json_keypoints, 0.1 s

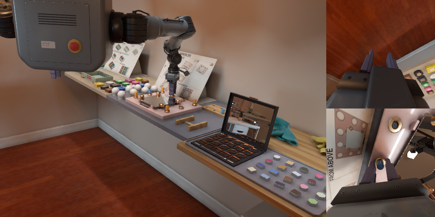R 584 -401 54, 0 0 -100, -95 30 0, 30. L 480 270 141, 0 0 -100, 99 -12 0, 38. Base. Camera -1100 -422 543, 94 4 -33, 6 -100 5
{"right": {"points": [583.5, -400.9, 173.7, 607.6, -408.8, 53.8, 560.2, -394.0, 53.6]}, "left": {"points": [480.1, 269.7, 261.3, 509.0, 266.2, 141.3, 451.3, 273.5, 141.3]}, "base": [0.0, 0.0, 0.000]}

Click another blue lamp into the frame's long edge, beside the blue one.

{"right": {"points": [582.8, -401.4, 184.7, 606.8, -409.3, 64.8, 559.3, -394.5, 64.6]}, "base": [0.2, -0.1, 0.000]}
